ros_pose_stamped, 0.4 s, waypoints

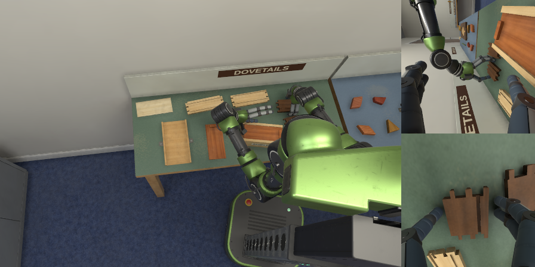R 586 82 856, 0 0 -100, -97 -25 0, 84, tips 0 -51 146, 12 50 146, -12 50 146. L 420 243 1012, 36 -91 -22, 1 24 -97, 126, tips 0 75 145, 12 -74 147, -12 -74 147. Base. Camera -206 460 2256, 36 3 -93, 18 -98 3
right_pose: {position: {x: 0.5862, y: 0.0816, z: 0.8562}, orientation: {x: 0.790, y: -0.613, z: 0.000, w: 0.002}}
right_gripper: {position: 0.0845}
right_thumb: {thumb_x: 0.0000, thumb_y: -0.0513, thumb_z: 0.1456}
right_index: {index_x: 0.0115, index_y: 0.0502, index_z: 0.1464}
right_middle: {middle_x: -0.0115, middle_y: 0.0503, middle_z: 0.1464}
left_pose: {position: {x: 0.4204, y: 0.2434, z: 1.0122}, orientation: {x: -0.108, y: 0.773, z: -0.608, w: 0.146}}
left_gripper: {position: 0.1261}
left_thumb: {thumb_x: 0.0000, thumb_y: 0.0752, thumb_z: 0.1454}
left_index: {index_x: 0.0115, index_y: -0.0741, index_z: 0.1465}
left_middle: {middle_x: -0.0115, middle_y: -0.0741, middle_z: 0.1465}
base: {forward: 0.0000, left: 0.0000, turn_left: 0.000}

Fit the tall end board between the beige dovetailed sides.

right_pose: {position: {x: 0.5856, y: 0.0815, z: 0.8563}, orientation: {x: 0.790, y: -0.613, z: 0.001, w: 0.001}}
right_gripper: {position: 0.0814}
right_thumb: {thumb_x: 0.0000, thumb_y: -0.0493, thumb_z: 0.1456}
right_index: {index_x: 0.0115, index_y: 0.0472, index_z: 0.1464}
right_middle: {middle_x: -0.0115, middle_y: 0.0473, middle_z: 0.1465}
left_pose: {position: {x: 0.4202, y: 0.2436, z: 1.0124}, orientation: {x: -0.108, y: 0.773, z: -0.608, w: 0.146}}
